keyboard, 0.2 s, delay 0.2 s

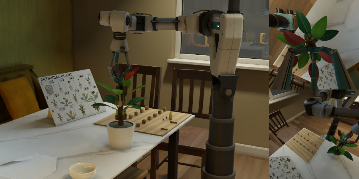R -77 366 1823, -4 99 10, -96 -7 28, 2, tips 0 -7 199, 4 3 199, -8 5 199. Base. Camera 698, 0 22 98, 100 -1 0

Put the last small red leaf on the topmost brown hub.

> f2 x2
